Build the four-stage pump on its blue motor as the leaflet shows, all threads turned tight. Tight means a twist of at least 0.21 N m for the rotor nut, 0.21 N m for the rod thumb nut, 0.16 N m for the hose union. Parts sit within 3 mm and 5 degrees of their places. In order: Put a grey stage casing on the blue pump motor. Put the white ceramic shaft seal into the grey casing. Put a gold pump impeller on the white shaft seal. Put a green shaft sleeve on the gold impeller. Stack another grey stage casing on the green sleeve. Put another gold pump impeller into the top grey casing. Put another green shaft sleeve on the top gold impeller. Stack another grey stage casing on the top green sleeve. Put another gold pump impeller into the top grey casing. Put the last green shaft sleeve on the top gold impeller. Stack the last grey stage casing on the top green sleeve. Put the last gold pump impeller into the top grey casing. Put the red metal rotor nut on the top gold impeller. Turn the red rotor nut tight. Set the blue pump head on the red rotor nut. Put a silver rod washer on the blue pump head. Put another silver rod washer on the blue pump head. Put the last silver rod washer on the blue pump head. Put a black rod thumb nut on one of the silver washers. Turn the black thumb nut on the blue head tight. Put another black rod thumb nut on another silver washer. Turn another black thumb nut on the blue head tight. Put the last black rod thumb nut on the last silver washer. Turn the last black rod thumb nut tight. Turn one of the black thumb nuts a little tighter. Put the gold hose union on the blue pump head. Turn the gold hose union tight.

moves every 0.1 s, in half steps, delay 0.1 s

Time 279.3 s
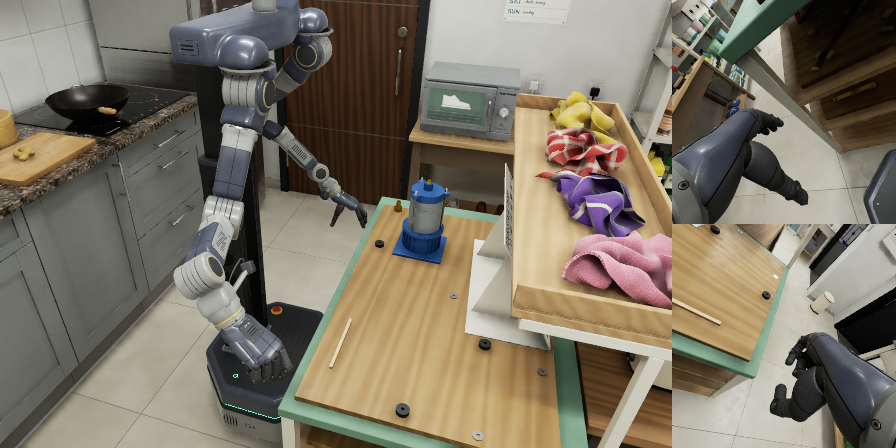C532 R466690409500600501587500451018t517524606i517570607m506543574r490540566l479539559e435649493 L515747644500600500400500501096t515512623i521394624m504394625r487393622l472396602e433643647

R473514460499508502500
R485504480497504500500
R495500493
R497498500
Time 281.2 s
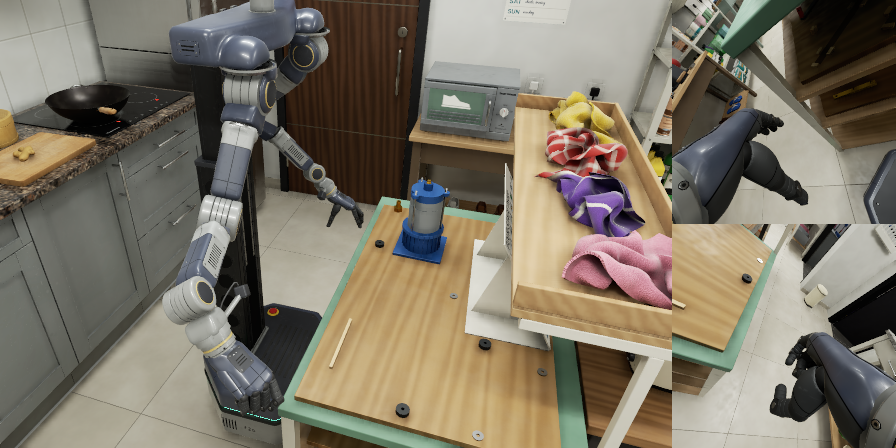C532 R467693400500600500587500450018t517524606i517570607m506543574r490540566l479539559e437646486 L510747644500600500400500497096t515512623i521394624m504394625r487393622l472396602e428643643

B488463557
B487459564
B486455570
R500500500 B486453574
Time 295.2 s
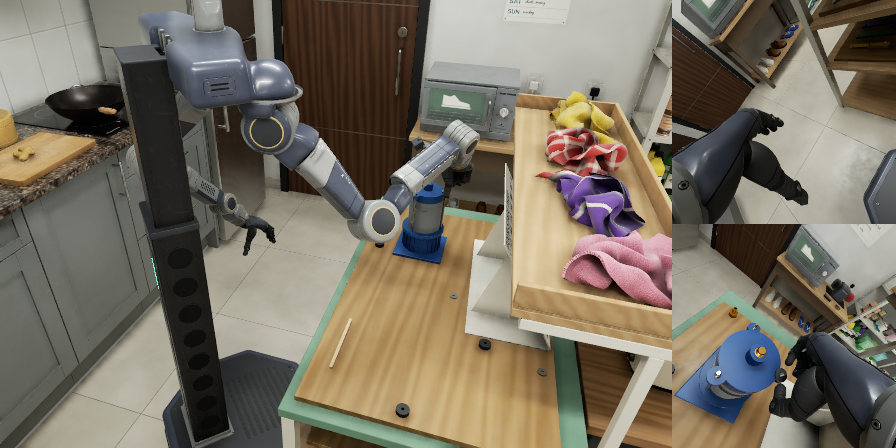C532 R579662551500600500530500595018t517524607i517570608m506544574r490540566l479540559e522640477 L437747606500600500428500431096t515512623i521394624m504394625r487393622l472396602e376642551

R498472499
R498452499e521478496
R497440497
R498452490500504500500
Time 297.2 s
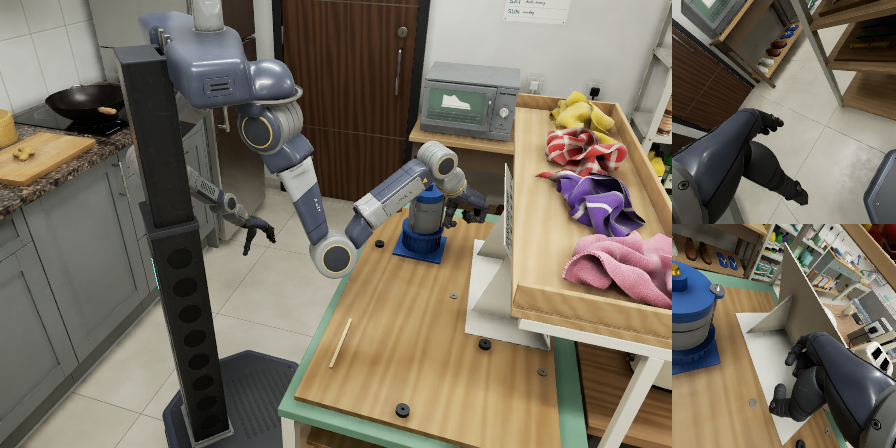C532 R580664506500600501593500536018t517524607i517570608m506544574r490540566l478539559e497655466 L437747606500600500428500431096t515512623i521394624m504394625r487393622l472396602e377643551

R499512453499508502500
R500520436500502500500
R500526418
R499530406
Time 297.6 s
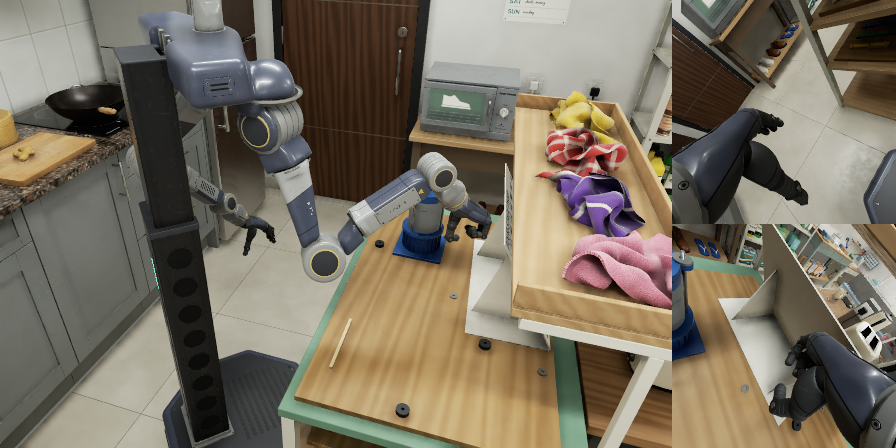C532 R580668493500600500595500530018t517524607i517570608m506544574r490540566l478539559e492657465 L437747606500600500428500431096t515512623i521394624m504394625r487393622l472396602e377643551

R500530402
R500530402
R500532402
R500530408e491496480
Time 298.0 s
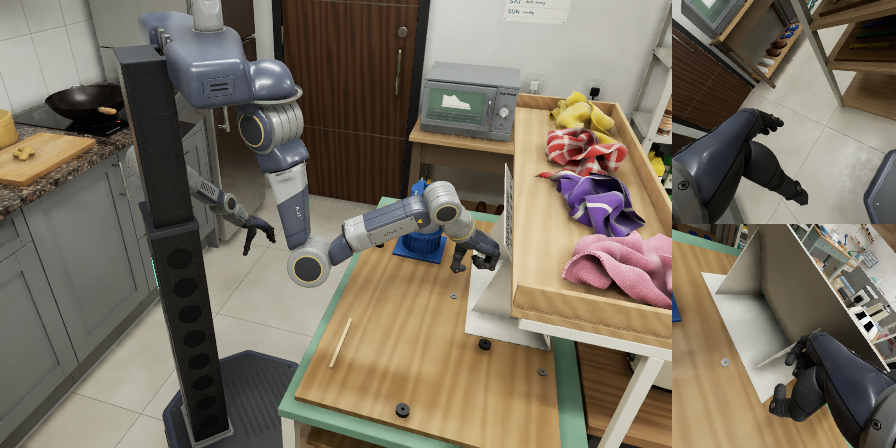C532 R580675472500600501595500530018t517524607i517570608m506544574r490540566l478539559e487658463 L437747606500600500428500431096t515512623i521394624m504394625r487393622l472396602e377643551

R500524418e495494478
R499518440e497496485
R498510465
R497504485
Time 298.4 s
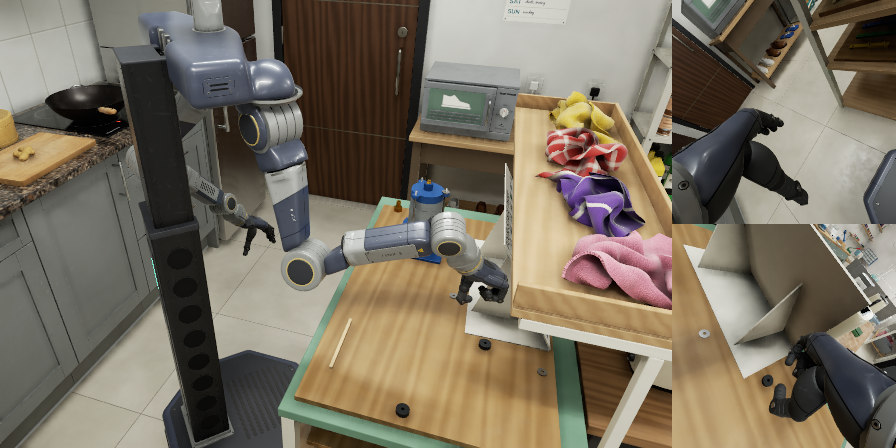C532 R580680456500600501595500530018t517524607i517570608m506544574r490540566l478539559e487657459 L437747606500600500428500431096t515512623i521394624m504394625r487393622l472396602e377643551

hold
R499498502
hold
hold
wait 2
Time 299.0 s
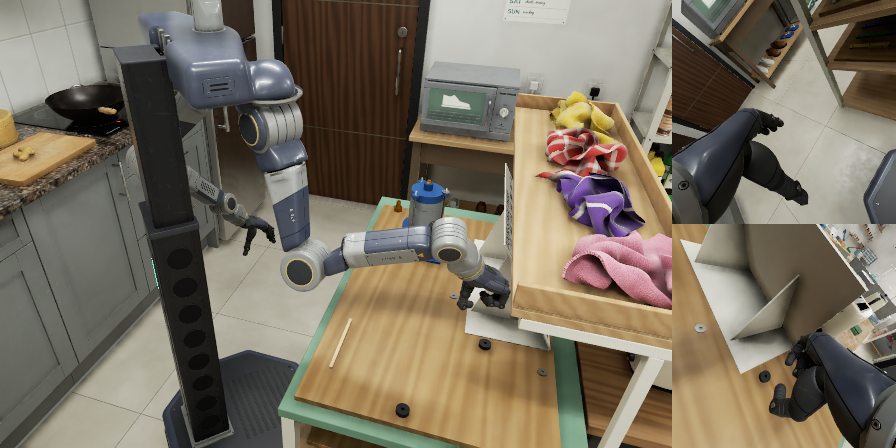C532 R580680455500600500595500530018t517524607i517570608m506544574r490540566l478539559e487657459 L437747606500600500428500431096t515512623i521394624m504394625r487393622l472396602e377643551

R497498503
hold
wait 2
R500504500 L499504502
R500516500e501518498 L499518502e500518500
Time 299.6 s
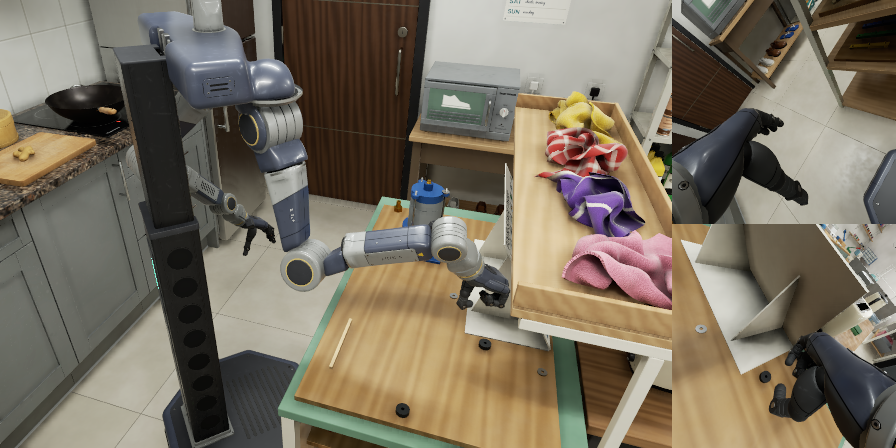C532 R580681455500600500595500530018t517524607i517570608m506544574r490540566l478539559e487657459 L437747606500600500428500431096t515512623i521394624m504394625r487393622l472396602e377643551

R497532500e501536498 L499534502e500536497
R497544500e500544500 L498546499e500544500
R499548502e497542503 L498548499e501544506
R499544502e499540502 L500546500e501542506
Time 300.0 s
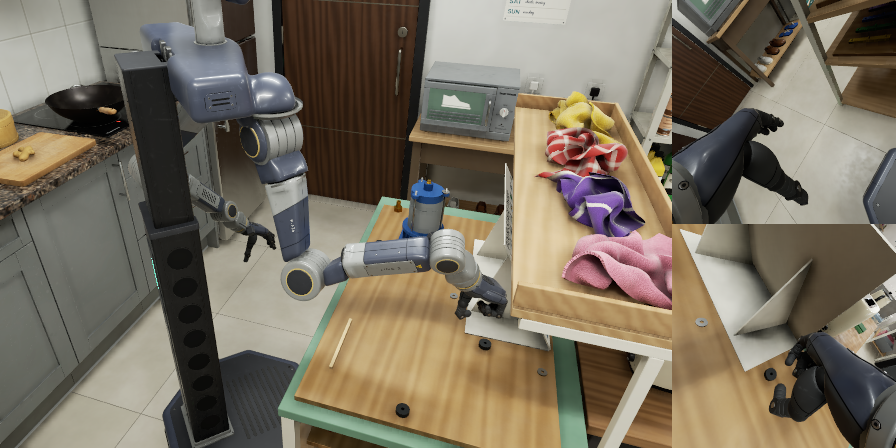C532 R580690455500600500595500530018t517524607i517570608m506544574r490540566l478539559e486665460 L437757606500600500428500430096t515512623i521394624m504394625r487393622l472396602e377651552

R497536500e500540500 L499538502e500540500
R498524499e504538495 L499526502e498534490
hold
hold
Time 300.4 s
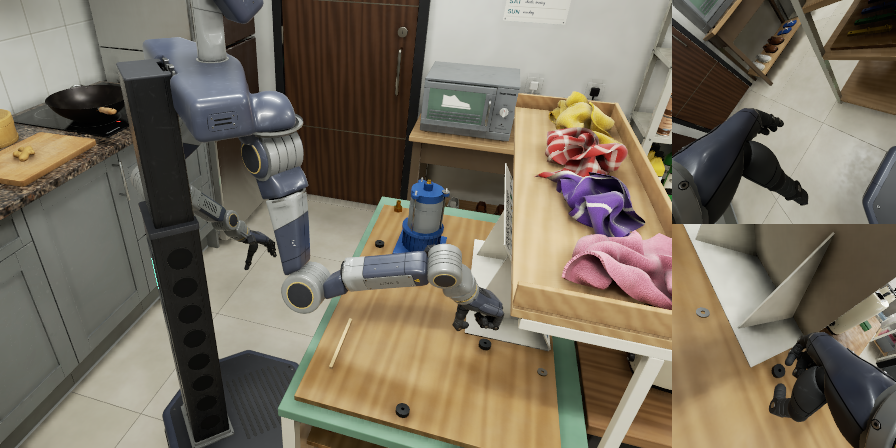C532 R580696455500600500595500530018t517524607i517570608m506544574r490540566l478539559e487673459 L437763606500600500428500430096t515512623i521394624m504394625r487393622l472396602e376658551

hold
hold
hold
R508502496
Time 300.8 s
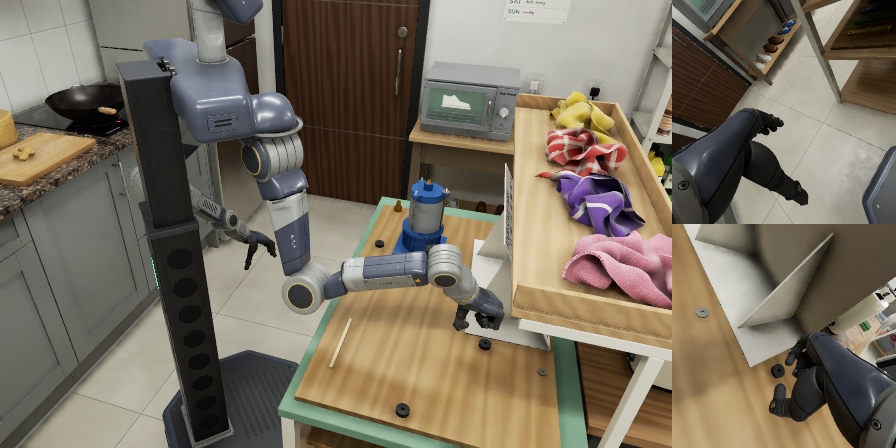C532 R580696455500600500595500530018t517524607i517570608m506544574r490540566l478539559e487672459 L437763606500600500428500430096t515512623i521394624m504394625r487393622l472396602e376658551

R520502488
R542504477
R561506467
R574510460
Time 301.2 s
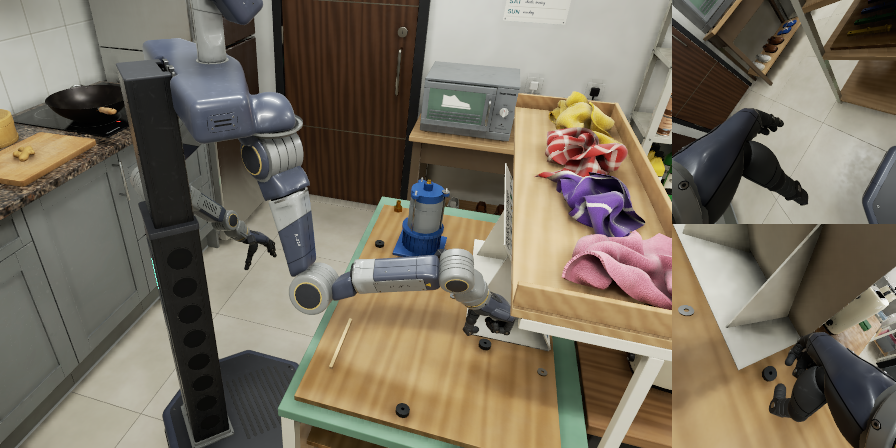C532 R589697450499600500595501530018t517524607i517570608m506544574r490540566l478539559e494668455 L437763606500600500428500431096t515512623i521394624m504394625r487393622l472396602e376658551

R582510456
R585510456
R582510456
R569512463
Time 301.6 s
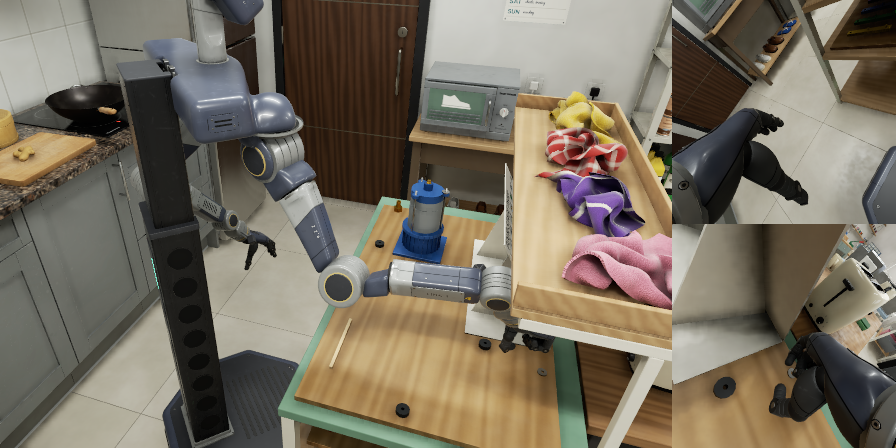C532 R608700440499600501595501530018t517524607i517570608m506544574r490540566l478539559e510656449 L437763606500600500428500431096t515512623i521394624m504394625r487393622l472396602e376658551

R552514470
R529518483
R509518495
R497512500
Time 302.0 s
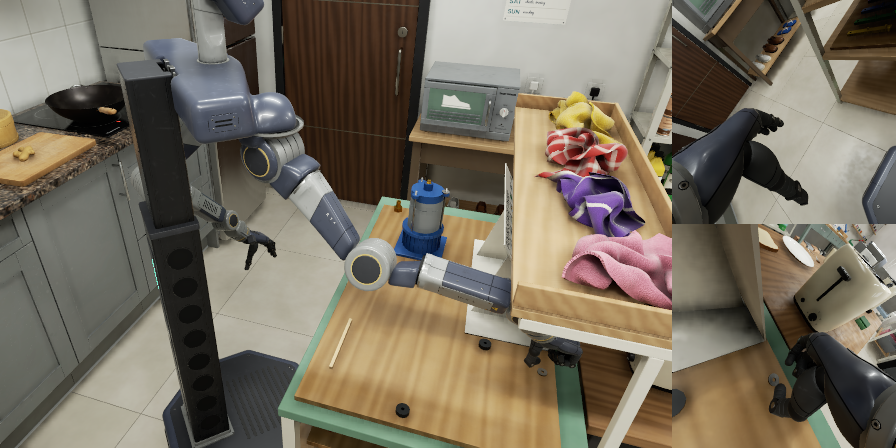C532 R616704436499600501595501530018t517524607i517570608m506544574r490540566l478539559e519647449 L437763606500600500428500431096t515512623i521394624m504394625r487393622l472396602e376658551

hold
R497498500
hold
R499500502
R498510499
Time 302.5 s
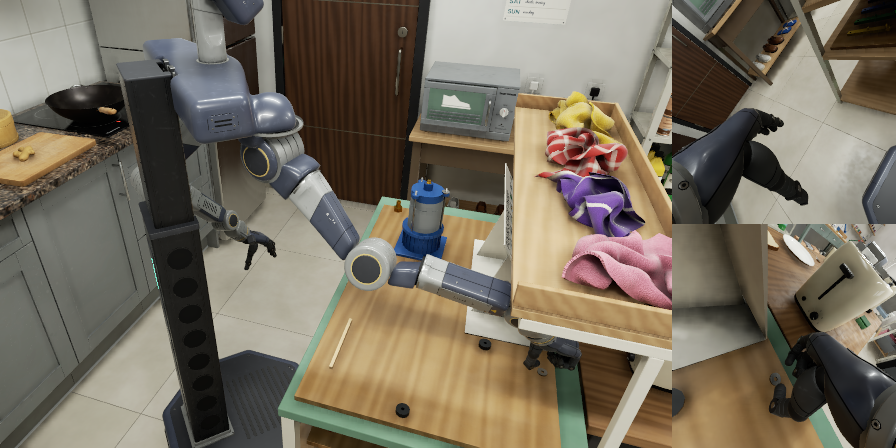C532 R616705436500600500595500530018t517524607i517570608m506544574r490540566l478539559e519648449 L437763606500600500428500431096t515512623i521394624m504394625r487393622l472396602e376658551

R498520496498502499500
R498524496
R497524500
R499512502
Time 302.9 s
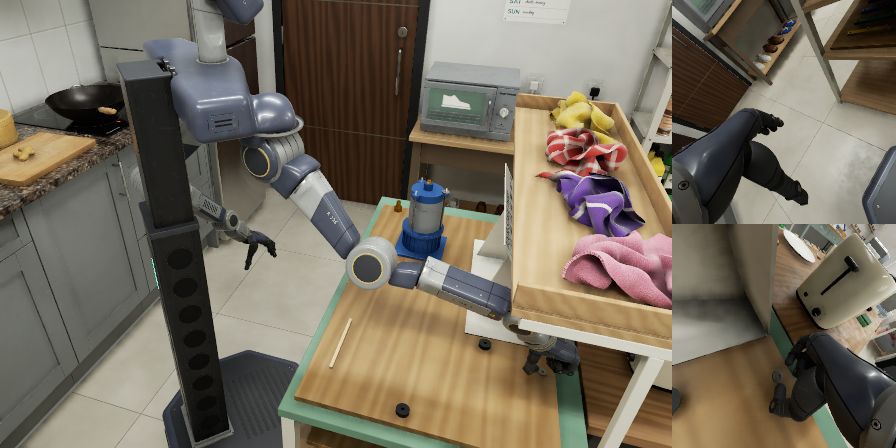C532 R616710435500600500596500529018t517524607i517570608m506544574r490540566l478539559e520647450 L437763606500600500428500431096t515512623i521394624m504394625r487393622l472396602e376658551

hold
hold
hold
hold
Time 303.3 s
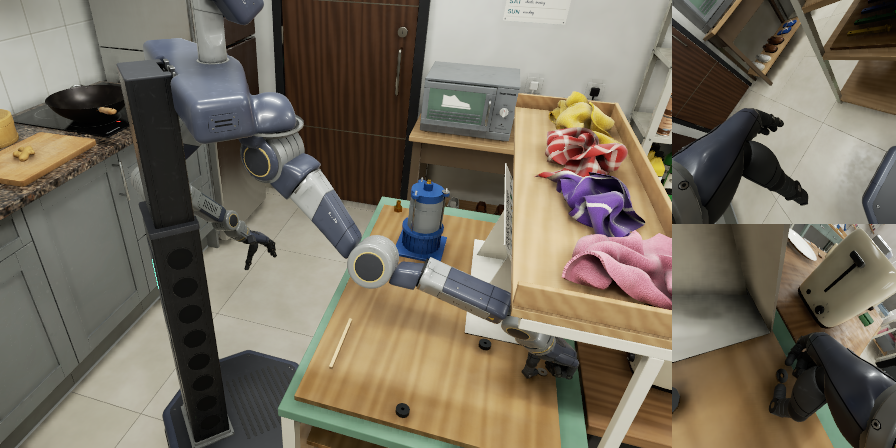C532 R616711435500600500596500529018t517524607i517570608m506544574r490540566l478539559e520647450 L437763606500600500428500431096t515512623i521394624m504394625r487393622l472396602e376658551

hold
R497500500
hold
R499500502
R499500502t500505500i500495500
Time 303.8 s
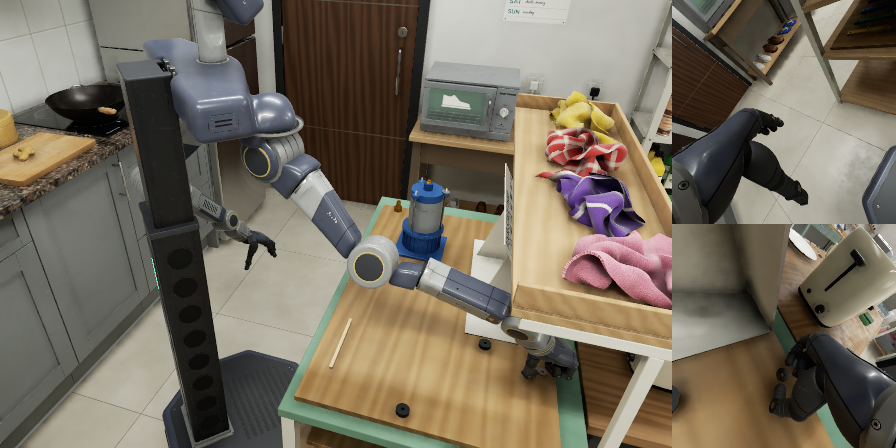C532 R616711435500600500596500529018t517524607i517570608m506544574r490540566l478539559e520647450 L437763606500600500428500431096t515512623i521394624m504394625r487393622l472396602e376658551

hold
Ri500495500
Ri501495500
Rt500501500i501495500
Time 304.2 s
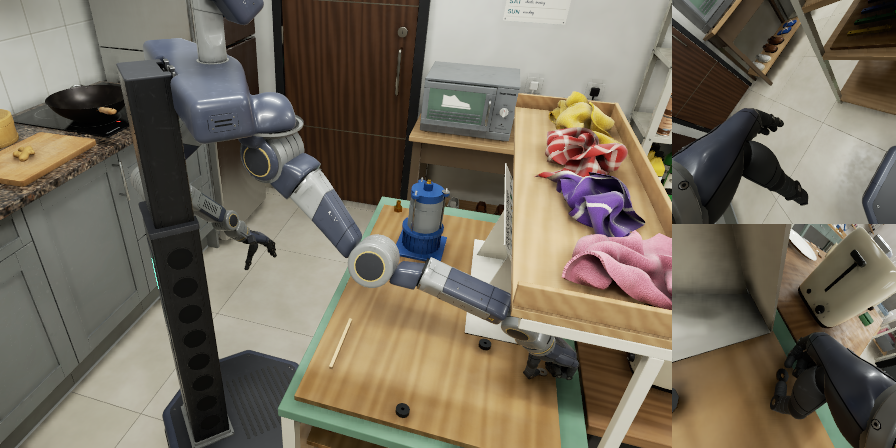C532 R616712436500600500596500529011t517529607i517565608m507544574r490540566l478539559e521647451 L437763606500600500428500431096t515512623i521394624m504394625r487393622l472396602e376658551

Rt500502500i501495500
Rt500503500i500495500
Rt500504499i500495500
Rt500500499i500499499
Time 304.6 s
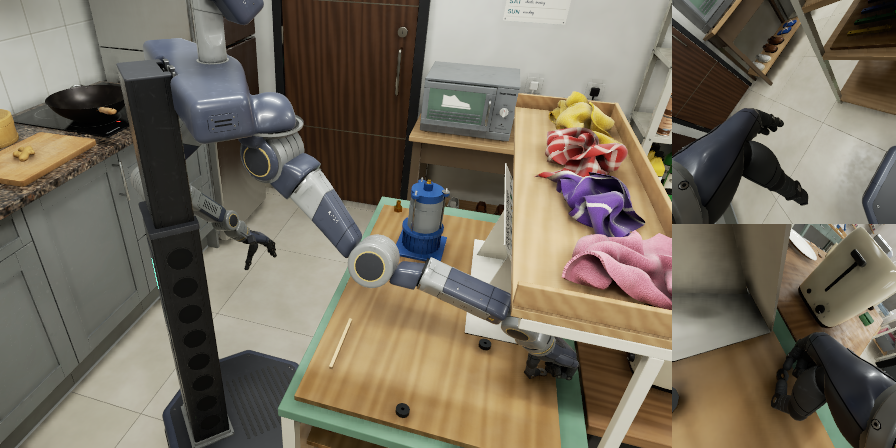C532 R616711436500600500596500529007t517530607i518560608m507544574r490540566l478539559e521647451 L437763606500600500428500431096t515512623i521394624m504394625r487393622l472396602e376658551

Rt501503498i501497498m500500498r500501498l501501498
Rm500500497r500500497
Rt501504498i501496498m500500497r500500497l501500497
Rm500500497r500500497l500500498
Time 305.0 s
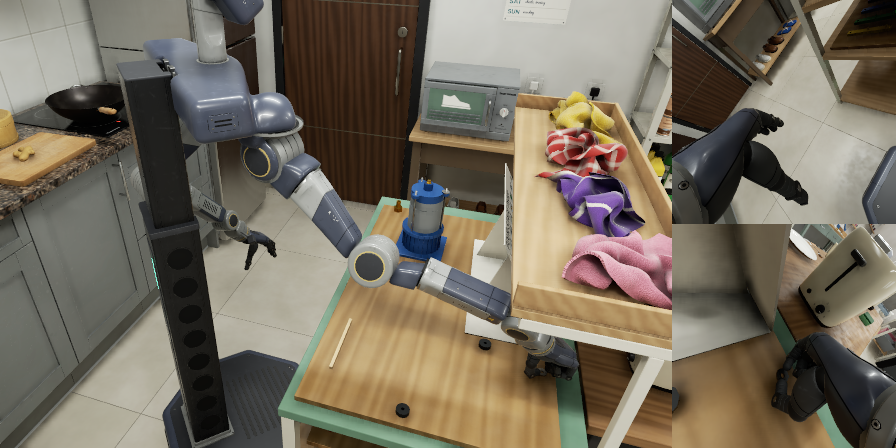C532 R616712435500600500596500529007t518531607i518561608m507544572r490540564l479540558e520647451 L437763606500600500428500431096t515512623i521394624m504394625r487393622l472396602e376658551

Rt500503498m500500497r500500497l500500498
Rm500500497r500500497l500500498
hold
Rm500500497r500501497l500501498
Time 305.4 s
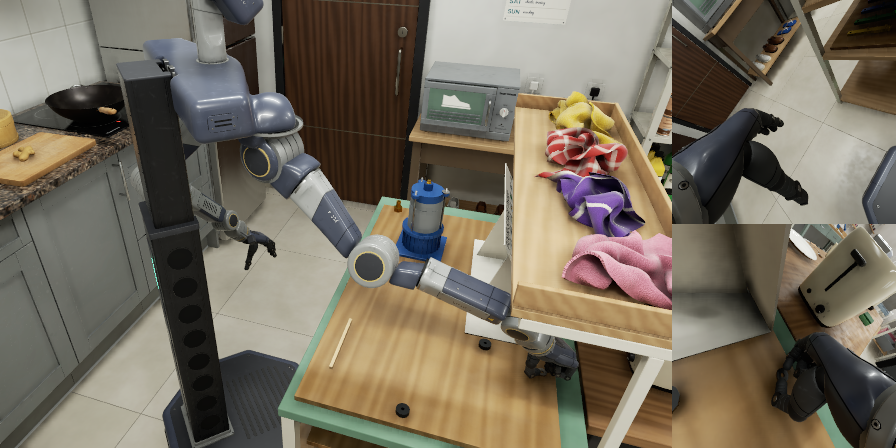C532 R616712435500600500596500529006t518531607i519561608m507544568r490540560l479540555e520647450 L437763606500600500428500431096t515512623i521394624m504394625r487393622l472396602e376658551

R497492500
R499480502
R492470504
R476466511m500501499r499501499l500501499
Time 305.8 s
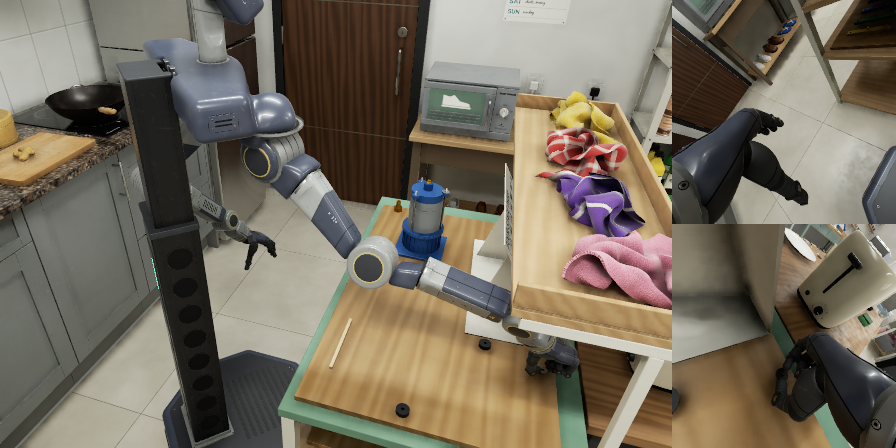C532 R615708436500600500596500529006t518531607i518561608m507544565r490541558l479541553e519648450 L437763606500600500428500431096t515512623i521394624m504394625r487393622l472396602e376658551

R454470522
R431476534
R416482543
R411484546
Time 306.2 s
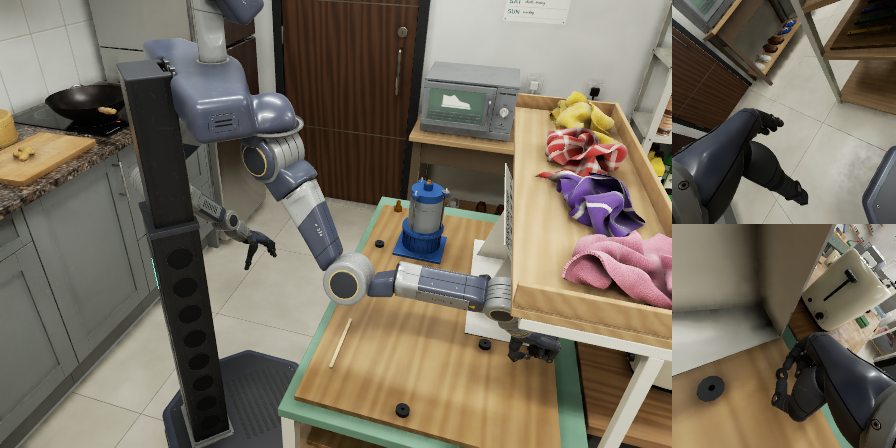C532 R602703442500600499596500529007t518531607i518561608m507545565r490542558l478542552e504662452 L437763606500600500428500431096t515512623i521394624m504394625r487393622l472396602e376658551

R410484551502502501500
R412482560
R420482569
R431484578
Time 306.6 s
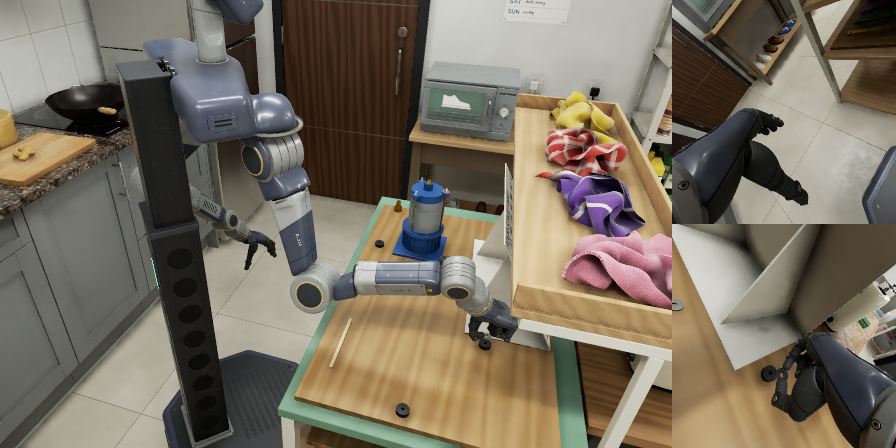C532 R584700455501600500596499528007t518531607i518561608m507545565r490542558l478542552e488672461 L437763606500600500428500430096t515512623i521394624m504394625r487393622l472396602e376658551

R445484587499502502500
R457484594
R466484599
R475484601502500501500e482506519
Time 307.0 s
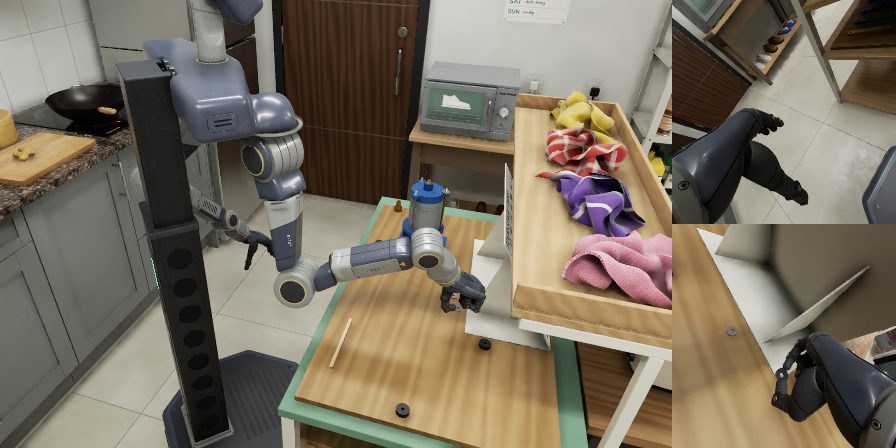C532 R574696475500600499596500527007t518531607i518561608m507545565r490542558l478542552e479677471 L437763606500600500428500431096t515512623i521394624m504394625r487393622l472396602e376658551

R482486599502502501500e491502511
R485486591e498502509
R487488577e502502507
R491492552e503500503
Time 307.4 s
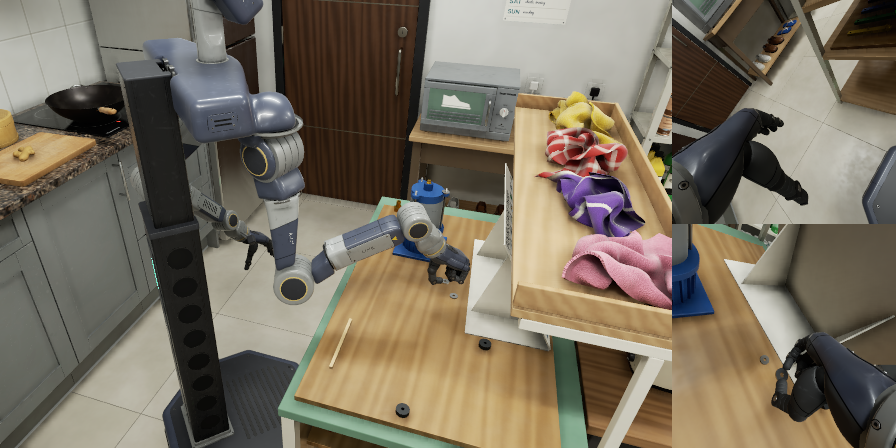C532 R570693495500600500597500526007t518531607i518561608m507545565r490542558l478542552e479677473 L437763607500600500428500431096t515512623i521394624m504394625r487393622l472396602e376658551

R494496529e502500501
hold
R499498502
hold
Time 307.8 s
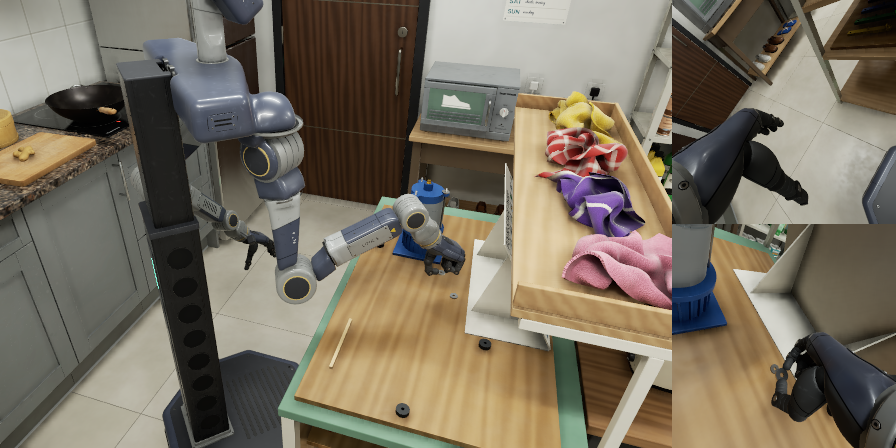C532 R570693499500600500597500526007t518531607i518561608m507545565r490542558l478542552e479677473 L437763606500600500428500431096t515512623i521394624m504394625r487393622l472396602e376658551

hold
hold
hold
R500500497
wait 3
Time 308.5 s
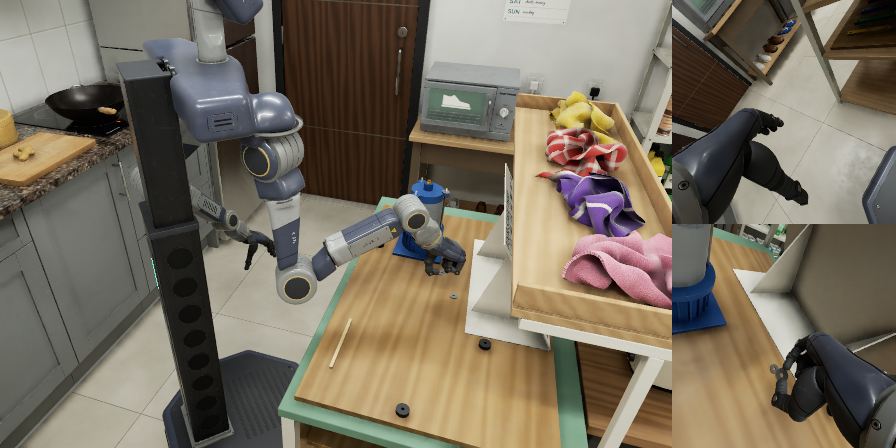C532 R570693499500600500597500526007t518531607i518561608m507545565r490542558l478542552e479677473 L437763606500600500428500431096t515512623i521394624m504394625r487393622l472396602e376658551

R497496500 L498498499
R497490500e497492500 L498490499e500490500
R498478499e497480500 L500478500e500480500
R498468499e497468500 L500468500e502468501
R497458500e500460500 L497460500e500460500
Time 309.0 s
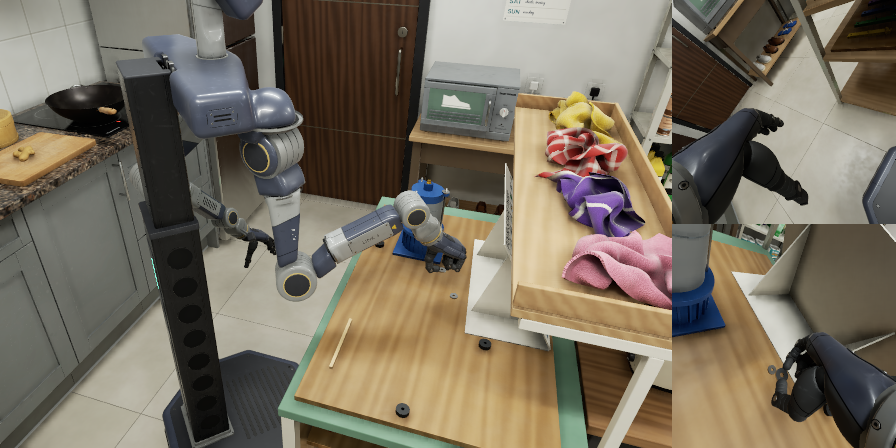C532 R570689499500600500597500526007t518531607i518561608m507545565r490542558l478542552e479673473 L437758606500600500428500431096t515512623i521394624m504394625r487393622l472396602e376654551

R498448499e503458497 L497450500e498454496
R500446500e505458497 L498448499e498454493
R500454500e501458498 L500456500e500458497
R498456499e500458500 L500456500e501458498
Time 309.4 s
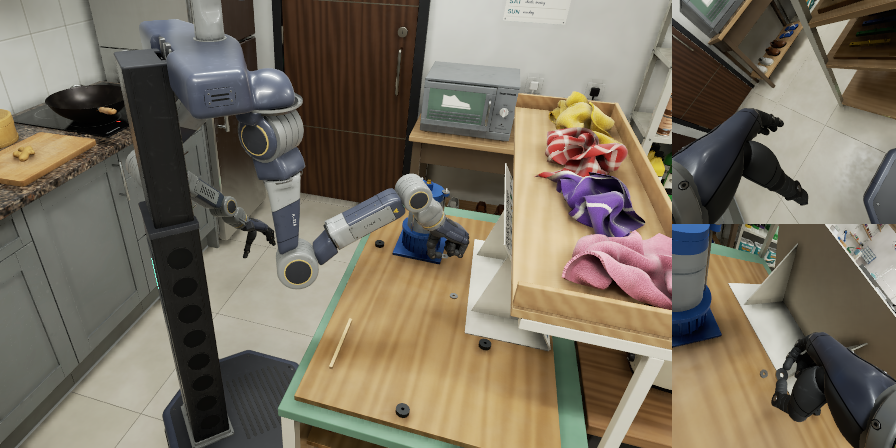C532 R570678499500600500597500526007t518531607i518561608m507545565r490542558l478542552e480663472 L437747606500600500428500431096t515512623i521394624m504394625r487393622l472396602e376644550

R498456499e498458499 L500456500e500458500
R497456500e498458499 L498458499e500458500
R497460500e496460502 L498462499e500460503
R497460500e497460500 L499460502e500460503
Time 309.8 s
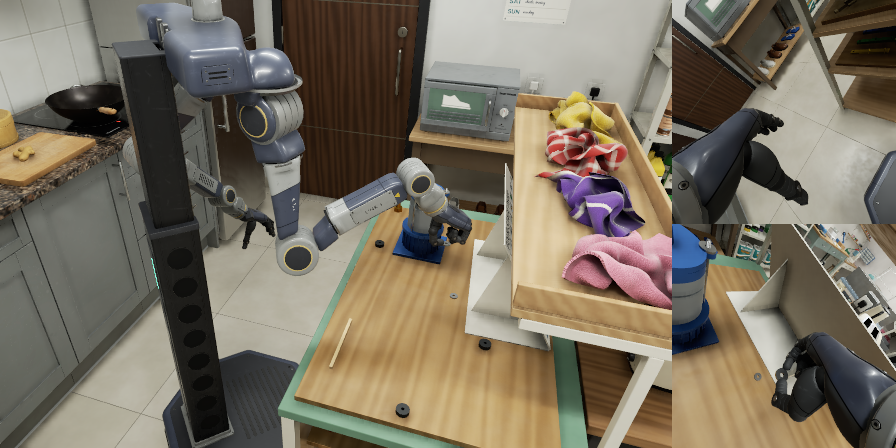C532 R570668499500600500597500526007t518531607i518561608m507545565r490542558l478542552e480654472 L437738606500600500428500430096t515512623i521394624m504394625r487393622l472396602e376635550

R500458500e500460500 L500458500e500460500
R500458500e500460500 L500458500e500460500
R498460499e497460500 L498460499e500460500
R498458499e498460499 L497458500e500460500
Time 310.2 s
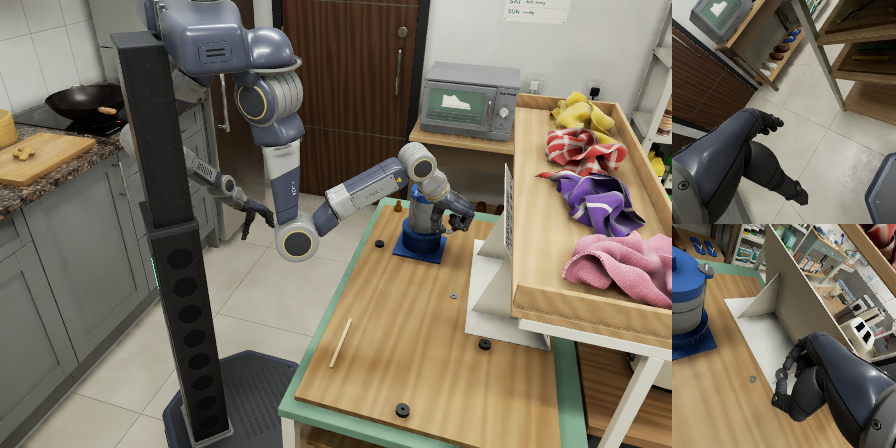C532 R570659499500600500597500526007t518531607i518561608m507545565r490542558l478542552e480645472 L437729606500600500428500431096t515512623i521394624m504394625r487393622l472396602e376625550

R497460500e497460500 L497462500e502460501
R497460500e497460500 L498462499e502460501
R498458499e497460500 L500460500e500460500
R498460499e497460500 L500460500e499460502
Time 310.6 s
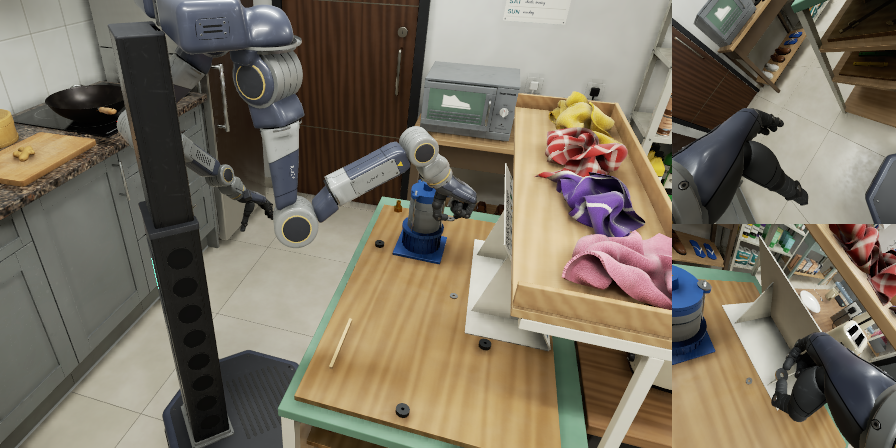C532 R570650499500600500597500526007t518531607i518561608m507545565r490542558l478542552e480636472 L437720606500600500428500431096t515512623i521394624m504394625r487393622l472396602e376617550

R499466502e493460502 L499466502e499462507
R497478500e492468504 L498478499e501472508
R497490500
L498498499
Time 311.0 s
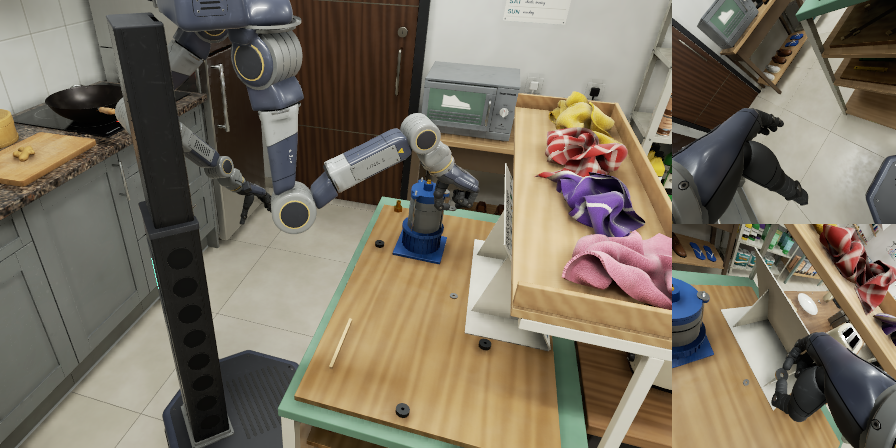C532 R570646499500600500597501526007t518531607i518561608m507545565r490542558l478542552e479629473 L437715606500600500428500431096t515512623i521394624m504394625r487393622l472396602e376611551

hold
hold
hold
R498498512
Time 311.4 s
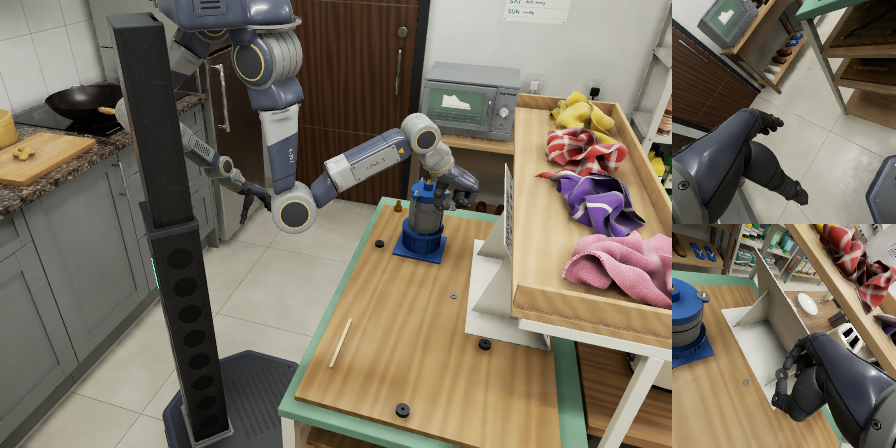C532 R570646499500600500597501526007t518531607i518561608m507545565r490542558l478542552e479629473 L437715606500600500428500431096t515512623i521394624m504394625r487393622l472396602e376611551

R496500527
R493502553
R491502578500502500500
R490502595
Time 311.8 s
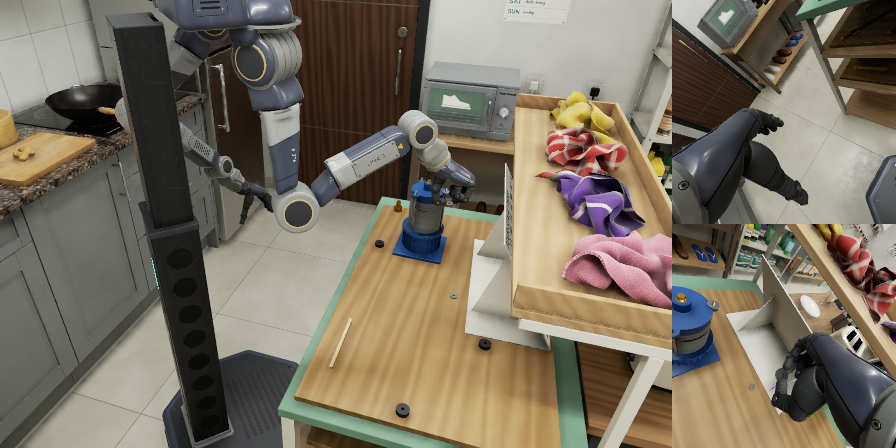C532 R569646510499600500597501525007t518531607i518561608m507545565r490542558l478542552e481629473 L437715606500600500428500431096t515512623i521394624m504394625r487393622l472396602e376611551

R488504604500502500500
R488504604501502498500
R488504604501502498500
R488504604e560482518
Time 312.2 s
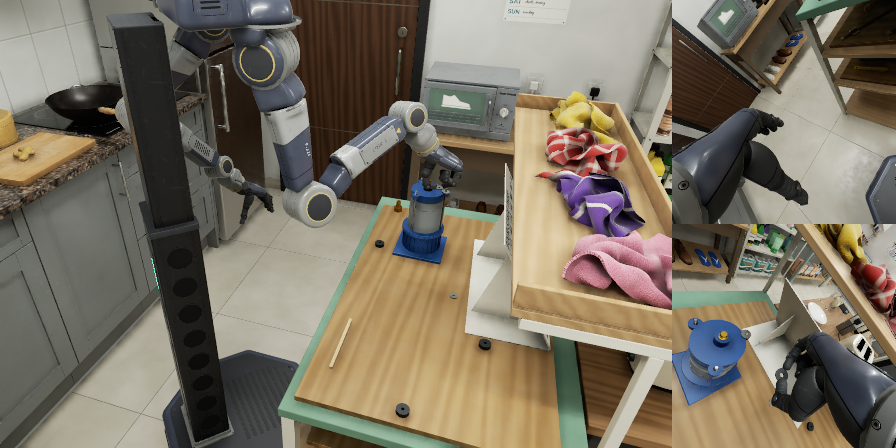C532 R567647533500600500597500524007t518531607i518561608m507545565r490542558l478542552e490627476 L437715606500600500428500431096t515512623i521394624m504394625r487393622l472396602e376611551

R488504604500502500500e565478525
R489504602
R489502602501502498500
R489502589
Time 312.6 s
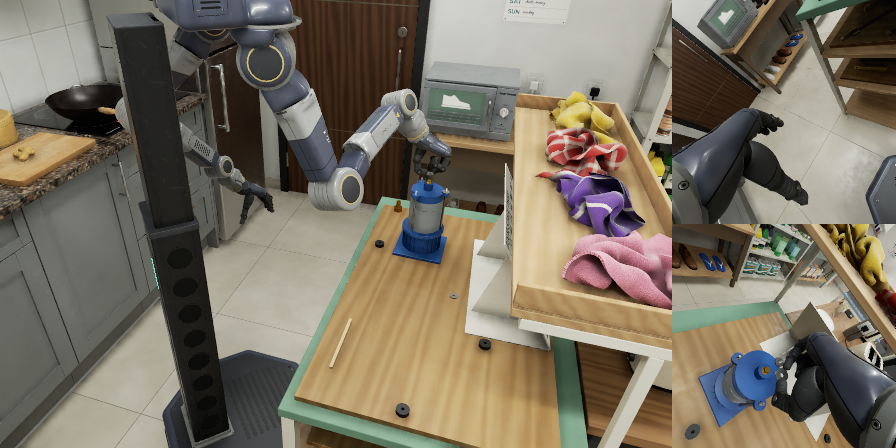C532 R565649556500600499597500523007t518531607i518561608m507545565r490542558l478542552e504622484 L437715606500600500428500431096t515512623i521394624m504394625r487393622l472396602e376611551

R490502569503502500500
R493508541
R496514517t499502499i501494498r500501500 L498498499
R499512504500500500500
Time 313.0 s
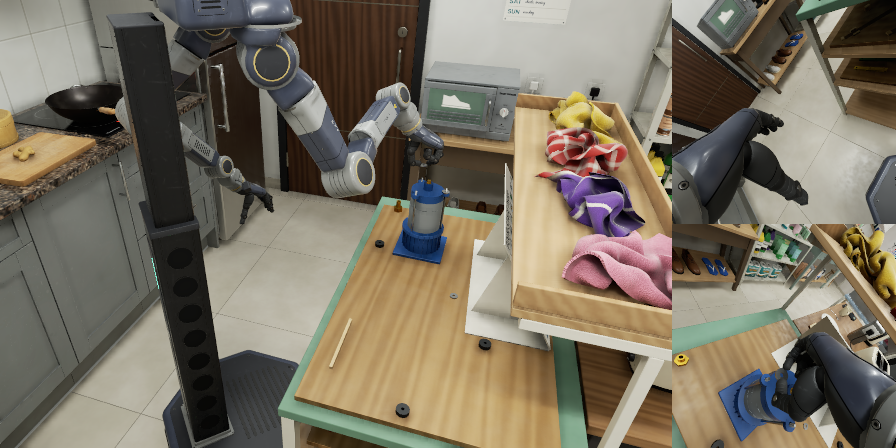C532 R564651567500600500598500522007t518531607i519561608m507545565r490542557l478542552e508619490 L437715607500600500428500431096t515512623i521394624m504394625r487393622l472396602e376611551

R498504499
hold
hold
R500504497503500500500
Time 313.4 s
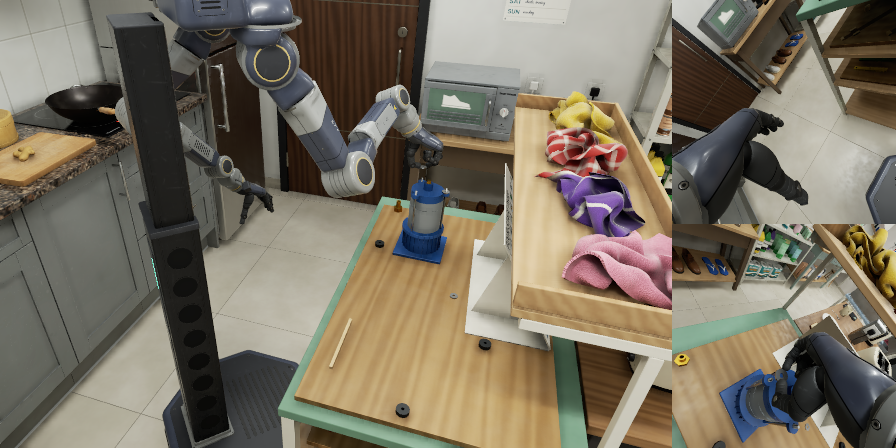C532 R564652567500600500598500522007t517531607i519560608m507545565r490542558l478542552e508619490 L437715606500600500428500431096t515512623i521394624m504394625r487393622l472396602e376611551

R500512497
R500518497504500501500
R500522497
R500518497504500501500
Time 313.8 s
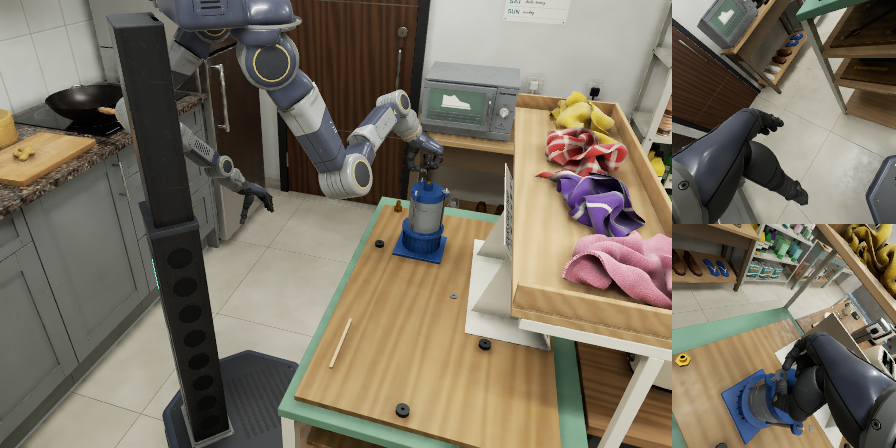C532 R564655567499600502598500522007t517531607i519560608m507545565r490542558l478542552e506621489 L437715607500600500428500431096t515512623i521394624m504394625r487393622l472396602e376611551

R500514497
R500512497502500501500
R500512497
R498514499
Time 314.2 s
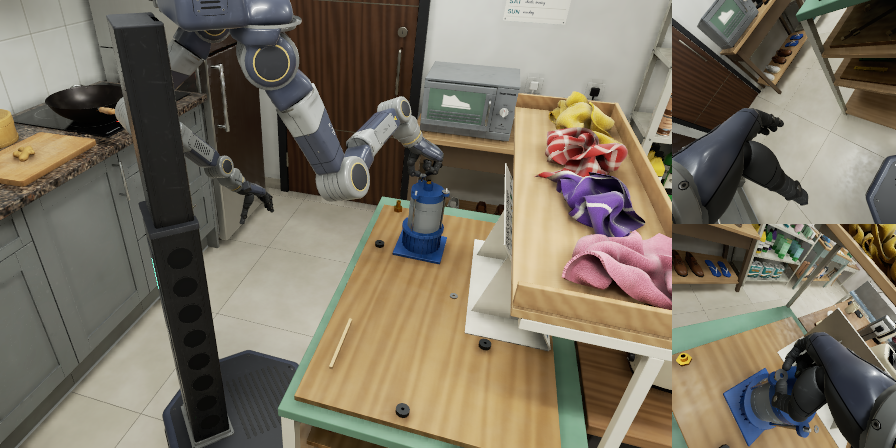C532 R565659566498600504598501522007t517531607i519560608m507545565r490542558l478542552e505621489 L437715607500600500428500431096t515512623i521394624m504394625r487393622l472396602e376611551

R498514499
R498514499
R498510499i500496498
R498504499t500501499i500499499
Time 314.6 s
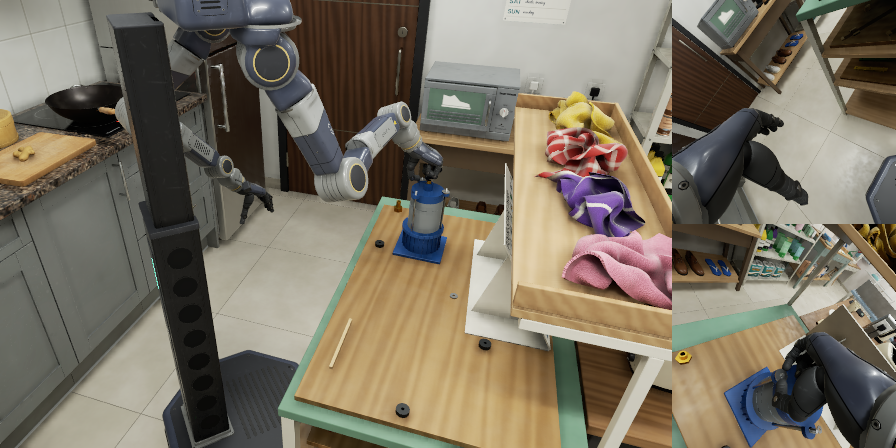C532 R565662567498600504598501522007t517531607i519560608m507545565r490542558l478542552e504622489 L437715607500600500428500431096t515512623i521394624m504394625r487393622l472396602e376611551

Rt500499500i500501500
Rt500497500i500502500
Rt500495501i500504500
Rt499493500i499509500m500499504r500499502l500499502
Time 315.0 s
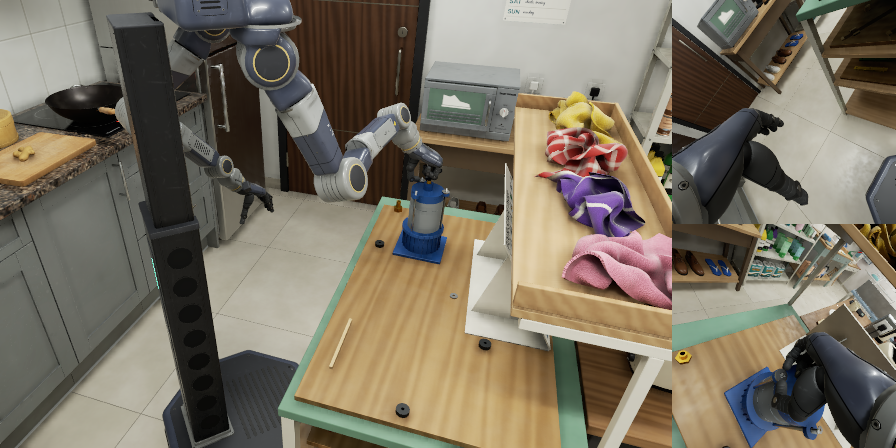C532 R565662566498600504598501522011t517528608i518562608m507545565r490542558l478542552e504622489 L437715607500600500428500431096t515512623i521394624m504394625r487393622l472396602e376611551

Rt500495499m500500506r500498504l500498505
Rt500498499m500499507r500499503
Rt500500499m500500505r500500502l500500503
Rm500499503r500500502l501500502
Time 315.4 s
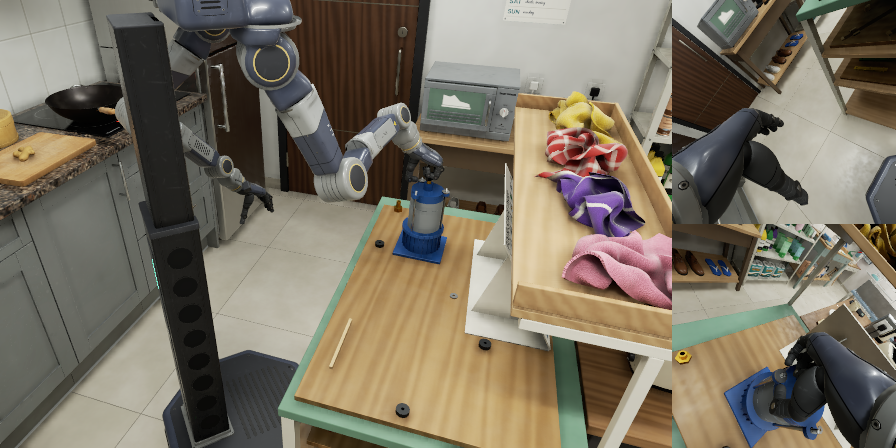C532 R565662566498600504598501522018t517523607i518570608m507544572r490541561l478540557e504622489 L437715607500600500428500431096t515512623i521394624m504394625r487393622l472396602e376611551

Rm500500502
Rr500500502
Ri499500499r500500502l500500501
Rr500500502
Rr500500502l500499501
hold
R498486499r500499501
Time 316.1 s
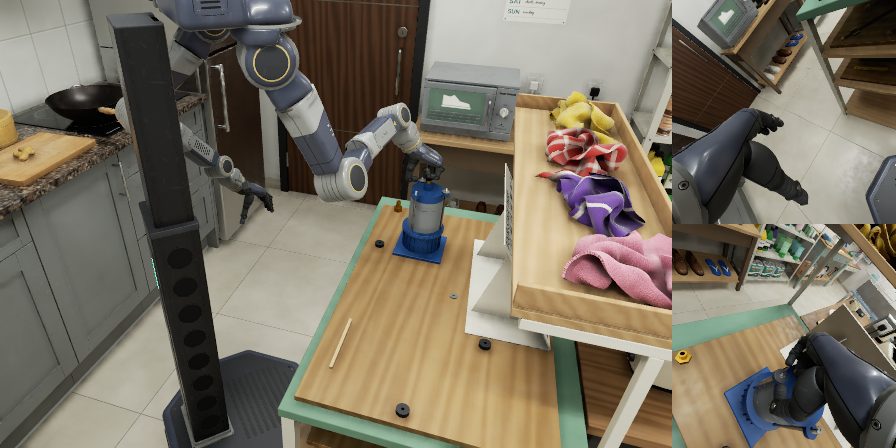C532 R565662566498600504598501522018t517524606i517570607m507544574r490541565l478539559e504622489 L437715607500600500428500431096t515512623i521394624m504394625r487393622l472396602e376611551

R498472499e511492499
R498450499e518490500
R499438494e517490501
R502450478e508496493
